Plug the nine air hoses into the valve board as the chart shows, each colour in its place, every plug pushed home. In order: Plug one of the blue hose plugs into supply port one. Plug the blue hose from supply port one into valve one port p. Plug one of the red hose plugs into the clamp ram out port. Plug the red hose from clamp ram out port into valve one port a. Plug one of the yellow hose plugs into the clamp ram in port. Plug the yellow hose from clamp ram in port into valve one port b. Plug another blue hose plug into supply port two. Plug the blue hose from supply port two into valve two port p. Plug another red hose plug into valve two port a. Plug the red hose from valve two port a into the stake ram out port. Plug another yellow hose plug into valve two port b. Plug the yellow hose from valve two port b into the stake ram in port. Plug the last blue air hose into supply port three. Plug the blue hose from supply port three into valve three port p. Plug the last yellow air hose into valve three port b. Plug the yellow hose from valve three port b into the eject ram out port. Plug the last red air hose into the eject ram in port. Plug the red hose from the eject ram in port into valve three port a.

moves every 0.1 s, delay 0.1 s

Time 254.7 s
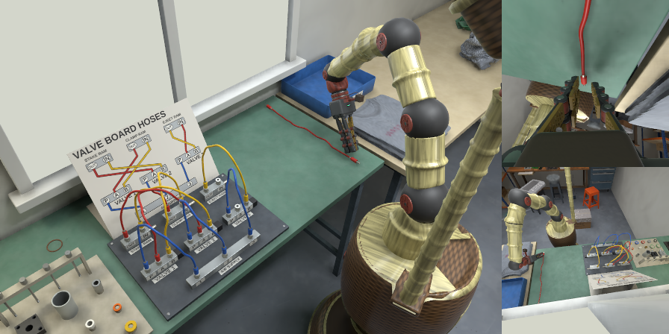C544 R589755539525576440571528565022e595633506

hold
hold
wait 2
R500499498
R499499497
hold
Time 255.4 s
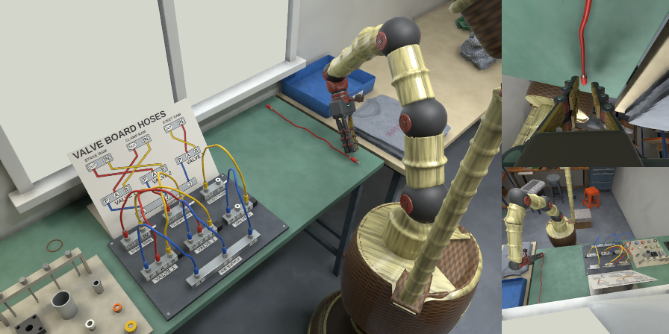C544 R589755538525576440571528565022e595632506

hold
hold
R502504495
R503510491500499500500
R504512489
R503509490
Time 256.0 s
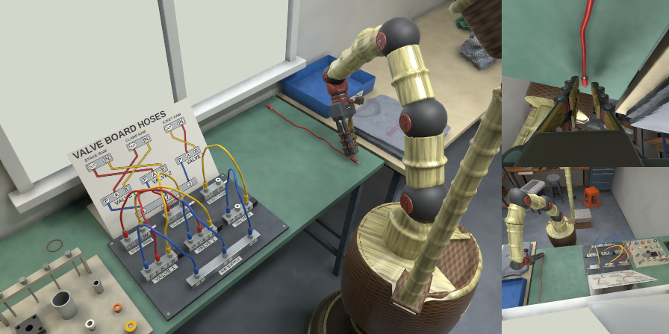C544 R589758537526576440571528565022e594632506

R503506492
R502503495
R501501497
hold
R501501497500500500478
hold
